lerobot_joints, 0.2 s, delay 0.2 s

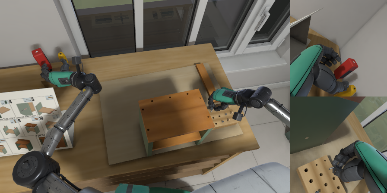R joints 69 50 -66 106 77 -60 -3, 505 -101 94, 0 0 -100, 60 80 0, 1, tips 15 39 124, 24 55 125, 6 53 125, -10 40 64, -21 39 58. L joints 59 69 -57 93 -1 -91 172, 569 594 233, 81 53 -24, 55 -83 0, 54, tips 15 -12 124, 21 -81 126, 4 -82 126, -13 -82 122, -28 -84 110. Torso joints 278. Base. Camera 78 174 880, 50 4 -87, 9 -100 1
{"right_j1.pos": 69.0, "right_j2.pos": 50.4, "right_j3.pos": -66.5, "right_j4.pos": 105.7, "right_j5.pos": 76.5, "right_j6.pos": -60.0, "right_j7.pos": -2.5, "right_grip.pos": 1, "right_thumb_x.pos": 15.3, "right_thumb_y.pos": 38.7, "right_thumb_z.pos": 124.2, "right_index_x.pos": 24.1, "right_index_y.pos": 55.1, "right_index_z.pos": 124.8, "right_middle_x.pos": 6.0, "right_middle_y.pos": 53.3, "right_middle_z.pos": 125.5, "right_ring_x.pos": -9.7, "right_ring_y.pos": 40.3, "right_ring_z.pos": 64.5, "right_little_x.pos": -21.1, "right_little_y.pos": 39.0, "right_little_z.pos": 58.2, "left_j1.pos": 59.2, "left_j2.pos": 69.2, "left_j3.pos": -57.1, "left_j4.pos": 92.7, "left_j5.pos": -0.7, "left_j6.pos": -91.2, "left_j7.pos": 172.3, "left_grip.pos": 56, "left_thumb_x.pos": 15.1, "left_thumb_y.pos": -12.4, "left_thumb_z.pos": 124.5, "left_index_x.pos": 20.9, "left_index_y.pos": -81.3, "left_index_z.pos": 125.6, "left_middle_x.pos": 4.1, "left_middle_y.pos": -81.7, "left_middle_z.pos": 125.6, "left_ring_x.pos": -12.6, "left_ring_y.pos": -82.3, "left_ring_z.pos": 121.9, "left_little_x.pos": -27.8, "left_little_y.pos": -84.2, "left_little_z.pos": 109.6, "t1.pos": 277.8, "forward.pos": 0.0, "left.pos": 0.0, "turn_left.pos": 0.0}

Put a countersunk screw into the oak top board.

{"right_j1.pos": 69.4, "right_j2.pos": 50.4, "right_j3.pos": -66.1, "right_j4.pos": 105.8, "right_j5.pos": 77.0, "right_j6.pos": -60.7, "right_j7.pos": -2.4, "right_grip.pos": 0, "right_thumb_x.pos": 14.8, "right_thumb_y.pos": 39.0, "right_thumb_z.pos": 124.2, "right_index_x.pos": 23.9, "right_index_y.pos": 54.6, "right_index_z.pos": 124.6, "right_middle_x.pos": 6.0, "right_middle_y.pos": 53.2, "right_middle_z.pos": 124.9, "right_ring_x.pos": -9.7, "right_ring_y.pos": 40.4, "right_ring_z.pos": 64.8, "right_little_x.pos": -20.9, "right_little_y.pos": 39.0, "right_little_z.pos": 58.4, "left_j1.pos": 59.2, "left_j2.pos": 69.2, "left_j3.pos": -57.1, "left_j4.pos": 92.8, "left_j5.pos": -0.7, "left_j6.pos": -91.2, "left_j7.pos": 172.3, "left_grip.pos": 56, "left_thumb_x.pos": 15.1, "left_thumb_y.pos": -12.1, "left_thumb_z.pos": 124.6, "left_index_x.pos": 20.9, "left_index_y.pos": -81.7, "left_index_z.pos": 125.2, "left_middle_x.pos": 4.1, "left_middle_y.pos": -81.6, "left_middle_z.pos": 125.6, "left_ring_x.pos": -12.6, "left_ring_y.pos": -82.2, "left_ring_z.pos": 121.8, "left_little_x.pos": -27.8, "left_little_y.pos": -84.2, "left_little_z.pos": 109.6, "t1.pos": 277.8, "forward.pos": 0.1, "left.pos": -0.1, "turn_left.pos": 0.0}
